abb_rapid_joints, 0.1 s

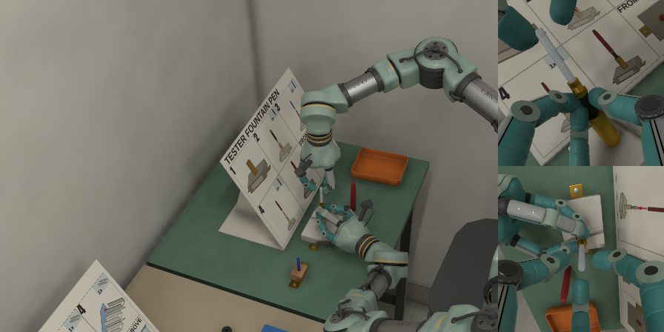R joints 105 30 -114 82 -101 91 -124, 570 -194 985, -1 0 -100, 82 -57 -1, 25, tips 0 -21 146, 18 11 146, -18 10 147. L joints 53 -2 -101 80 -18 -82 -142, 568 -186 903, 92 -38 0, -38 -92 0, 4, tips 0 16 145, 5 -5 144, -4 -4 142. Torso joints 387. Base. Camera 14 921 2166, 42 -62 -66, -86 -49 -9
T_ROB_R: MoveAbsJ [105.0,29.8,-114.2,82.4,-101.2,90.6,-123.9], vmax, fine, tool0;
T_ROB_R: g_MoveTo 25.5;
T_ROB_R: Set_thumb [0.0,-20.7,146.2];
T_ROB_R: Set_index [18.1,10.8,146.4];
T_ROB_R: Set_middle [-17.9,10.0,146.6];
T_ROB_L: MoveAbsJ [52.9,-2.5,-101.3,80.5,-17.6,-82.1,-142.5], vmax, fine, tool0;
T_ROB_L: g_MoveTo 3.8;
T_ROB_L: Set_thumb [0.0,16.5,145.3];
T_ROB_L: Set_index [5.4,-5.2,144.1];
T_ROB_L: Set_middle [-3.8,-4.3,142.4];
Set_torso [386.5];
Set_base [0.0,0.0,0.0];

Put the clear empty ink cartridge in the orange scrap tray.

T_ROB_R: MoveAbsJ [102.7,29.8,-114.2,82.4,-102.2,88.3,-122.4], vmax, fine, tool0;
T_ROB_R: Set_thumb [0.0,-20.0,146.2];
T_ROB_R: Set_index [17.5,10.6,146.4];
T_ROB_R: Set_middle [-17.8,9.9,146.6];
T_ROB_L: g_MoveTo 26.4;
T_ROB_L: Set_thumb [0.0,-10.9,127.8];
T_ROB_L: Set_index [-23.8,13.8,116.1];
T_ROB_L: Set_middle [22.0,12.5,117.7];
Set_base [0.1,0.2,0.0];
